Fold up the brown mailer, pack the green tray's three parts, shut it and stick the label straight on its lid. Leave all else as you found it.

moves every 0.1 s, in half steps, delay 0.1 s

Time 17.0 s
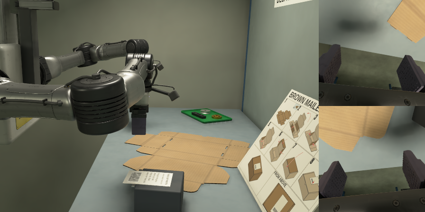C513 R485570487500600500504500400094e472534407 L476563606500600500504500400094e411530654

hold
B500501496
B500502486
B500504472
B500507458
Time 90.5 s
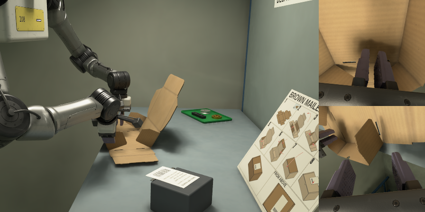C513 R459586526499571571500571429061e413549425 L459595584500600500400500500012e410534648

R500516514472500498500
R501510508467500499500
R502510504464500499500
R499510504463500501500
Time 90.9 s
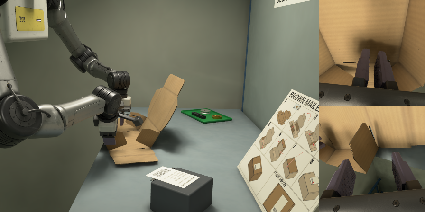C513 R459590529499583556501556417061e417551432 L459595584500600500400500500012e410534648

R499512504463500501500
R501512506464500499500
R500512503462500498500e527502546
R500512503462500498500
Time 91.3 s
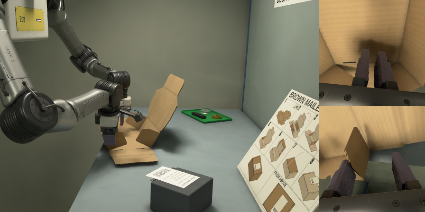C513 R459592530499595532501532405061e424550440 L459595584500600500400500500012e410534648

R499512502464500499500
R500512503464500499500
R500510500466500500500e532488545
R500506500478500500500e525488527
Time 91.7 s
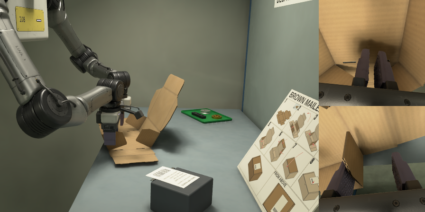C513 R459594531500600507501507400061e430550449 L459595584500600500400500500012e410534648

hold
hold
hold
R499500502500500500500
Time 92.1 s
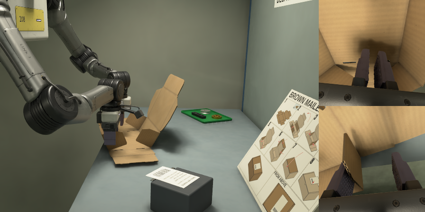C513 R459595530500600500501500400061e433548453 L459595584500600500400500500012e410534648

hold
R500482500500502500508e514492498 L506480502500494500540
R500448500500508500500e538472490 L517444504500486500540
R503434500500518500500e550460488 L522424518500480500540
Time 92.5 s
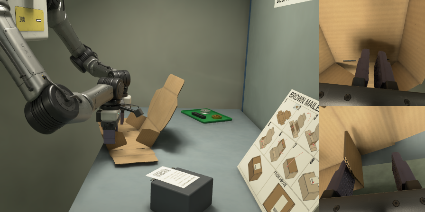C513 R458593530500600500500500400062e434548453 L459592584500600500400500497014e410534648

R504448501500528500500e546462490 L516430540500478500540
R502470501499536502500e529476496 L499464560500476500540
R501476506499540502500e515488503 L486506569500476500540
R504478508500540500500e517486507 L487532554499482502533
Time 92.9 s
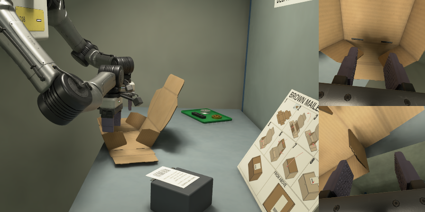C513 R459583531500600500479500402069e442541451 L462581593501600500402501481050e410527654

R512482511500538500500e515488510 L493534527500490500500
R518488513500538500500e515490513 L498526503
R519494515502540501500e517488514 L495520497500500500488
R517498517500540500500e513492516 L491518499502500501472
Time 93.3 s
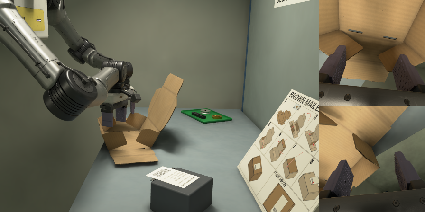C513 R462579533500600500452500412069e445539453 L460587598501600500403501475078e405525657

R520498517500540500500e501502520 L494514498
R520502514500538500500 L498510499499500502462
R520504514500538500500 L500508497
R522504513500540500500e503500517 L501508498499500502460
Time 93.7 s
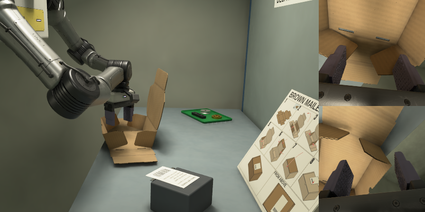C513 R465579536500600500430500429069e446539457 L459589598500600500403500474078e405526657

R524504512500540500500 L500510500
R524506507500538500500 L500510500500500500460
R521508508500538500500e505496511 L498508499500502500461
R523508506500540500500e511490508 L498508499500502500462
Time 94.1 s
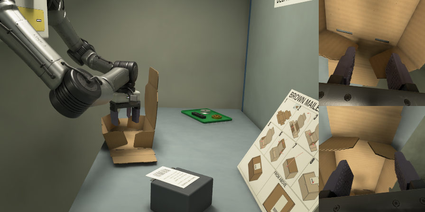C513 R470581538499600500413499452069e446539460 L459591598500600500403500474048e405527656

R525508506501540498500 L501508498500500500500
R519506504501530498500 L500508500500500500478
R507504505500516500500 L499510502500500500500
L499512502
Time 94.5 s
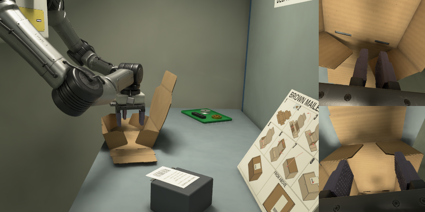C513 R474582539500600501403500474069e447538462 L459593598500600500403500475012e405528656

R500500500 L500512500
L500510500
L500506500
hold
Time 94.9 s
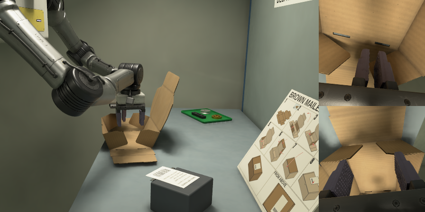C513 R474582539500600500403500475069e447538462 L459595598500600500403500475012e404528655

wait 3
R500500503 L501500498
R502500504 L503500500
L503500500
hold
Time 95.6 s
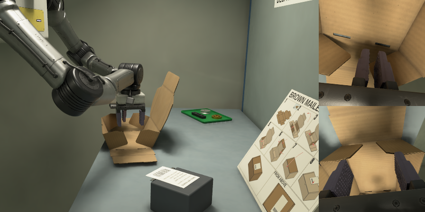C513 R475582540500600500403500475069e447538463 L460595598500600500403500475012e405529655

hold
hold
R502504501500502500524 L503466500
R503506500500504500500 L506434502
R504508501500506500500 L506424523
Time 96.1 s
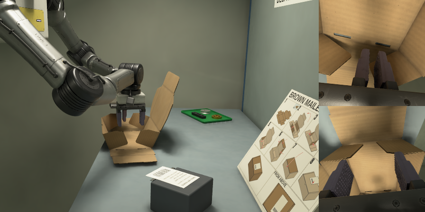C513 R475582540500600500403500475069e447538463 L460593598500600500403500475012e405528656

R506508499 L503440541
R504508501500506500500 L500466534
R504510501
R504516498 L500500500
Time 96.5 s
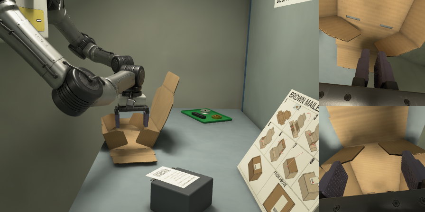C513 R476584540500600500402500479093e447539463 L461580604500600500403500475012e405519662

R501522498
R499520502500502500500
R499514502500502500486
R498516499
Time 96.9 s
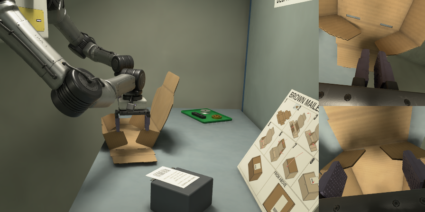C513 R476587540500600500402500480093e446539464 L461580604500600500403500475012e405519662

R497518498499500502473
R496522499
R494526498499500504461
R492528504
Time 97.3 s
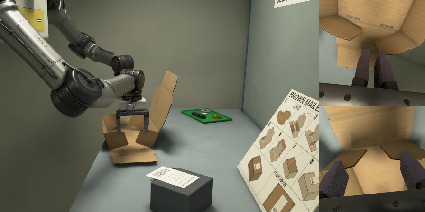C513 R476588540502600501402502481081e446540464 L461580604500600500403500475012e405519662

R492528511499498504480
R492526519
R492526526
R492530526 L499500502
